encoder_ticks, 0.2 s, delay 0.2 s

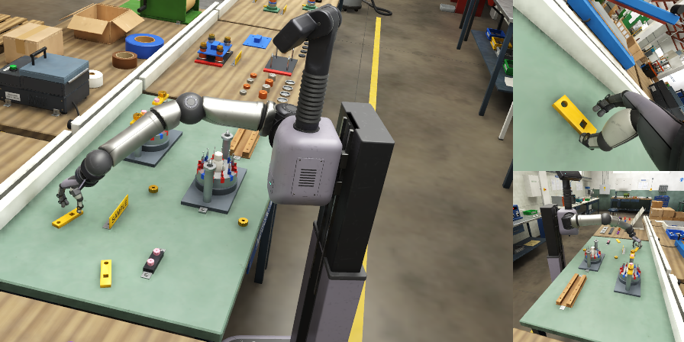R joints 99 7 49 54 -98 -59 91, 671 -73 36, 0 0 -100, 82 -58 0, 41, tips 13 13 104, 20 66 105, 5 66 105, -9 34 56. Torso joints 774. Base. Camera 372 1288 1000, -14 -85 -51, -99 9 11
3171,2123,2610,2658,928,1371,3089,41,13,13,104,20,66,105,5,66,105,-9,34,56,774,0,0,2048

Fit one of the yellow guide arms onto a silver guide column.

3137,2104,2598,2622,925,1392,3093,41,13,12,104,20,65,106,5,65,105,-9,34,56,774,0,0,2048
